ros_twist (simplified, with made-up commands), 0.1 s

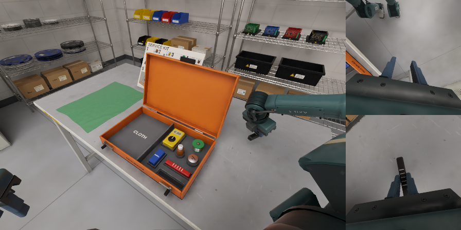R 359 -564 82, 1 -48 -88, -100 -2 0, 17. L 363 217 195, 1 0 -100, 26 96 0, 40. Base. Head -26 40. Camera 106 -37 561, 69 -34 -64, -44 -90 0

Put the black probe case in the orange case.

right_twist: {linear: {x: -0.074, y: 0.247, z: 0.016}, angular: {x: -0.01, y: 0.00, z: -0.66}}
right_gripper: {position: 0.014}
left_twist: {linear: {x: 0.000, y: 0.000, z: 0.000}, angular: {x: 0.00, y: 0.00, z: 0.00}}
left_gripper: {position: 0.040}
cmd_vel: {linear: {x: 0.000, y: 0.000}, angular: {z: 0.00}}
head: {pan: 0.00, tilt: 0.00}
